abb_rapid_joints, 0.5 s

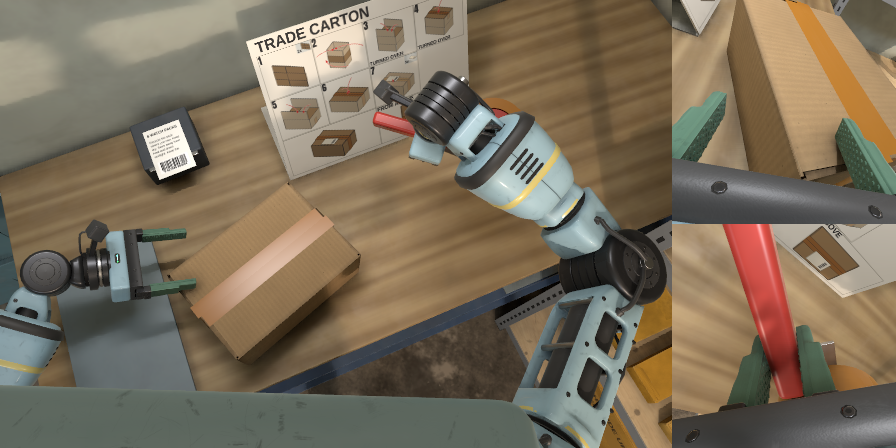R joints 87 58 -53 99 59 -102 -21, 547 -429 223, 29 -23 -93, 72 -59 37, 22. L joints 71 29 -58 75 120 -63 -66, 530 34 119, -11 -92 -37, -98 5 18, 92. Torso joints 462. Base. Camera 201 -132 967, 32 -12 -94, -36 -93 -1
T_ROB_R: MoveAbsJ [86.9,58.4,-53.0,98.5,59.3,-101.6,-21.3], vmax, fine, tool0;
T_ROB_R: g_MoveTo 21.8;
T_ROB_L: MoveAbsJ [71.4,28.7,-57.9,75.3,120.3,-63.2,-65.8], vmax, fine, tool0;
T_ROB_L: g_MoveTo 92.4;
Set_torso [461.9];
Set_base [0.0,0.0,0.0];

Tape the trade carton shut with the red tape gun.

T_ROB_R: MoveAbsJ [76.4,72.0,-56.8,92.9,74.7,-90.7,-57.3], vmax, fine, tool0;
T_ROB_R: g_MoveTo 0.0;
T_ROB_L: MoveAbsJ [71.1,29.0,-58.9,75.9,118.0,-61.8,-66.7], vmax, fine, tool0;
T_ROB_L: g_MoveTo 92.0;
Set_base [0.0,0.1,0.0];
